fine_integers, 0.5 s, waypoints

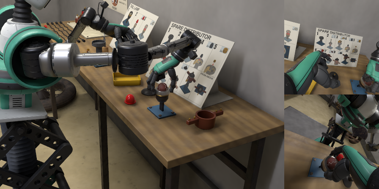R 508 -215 100, 0 0 -100, -94 33 0, 54, tips 16 12 125, 24 81 126, 7 81 125, -10 43 56, -22 42 51. L 487 23 217, 25 -70 -66, -94 -34 0, 49, tips 15 -3 125, 15 -91 125, 6 -43 74, -10 -40 66, -22 -39 60. Base. Camera -123 -1239 646, 42 80 -43, 89 -46 1
50767,-21451,10035,-18132,25607,-47,5389,1617,1220,12451,2427,8086,12561,680,8133,12538,-1038,4270,5576,-2194,4180,5090,48671,2257,21736,20431,-14415,9194,4853,1537,-345,12468,1505,-9054,12546,628,-4342,7411,-985,-3994,6648,-2158,-3896,6012,0,0,0

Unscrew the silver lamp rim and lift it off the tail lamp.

50881,-21492,10001,-19006,25044,-167,6671,1525,618,12450,2362,8777,12558,670,8922,12542,-1038,4170,5776,-2144,4165,5126,48697,2224,21716,20431,-14419,9190,4836,1527,-314,12465,1510,-9061,12543,599,-4382,7361,-986,-3995,6656,-2142,-3902,5949,21,5,4
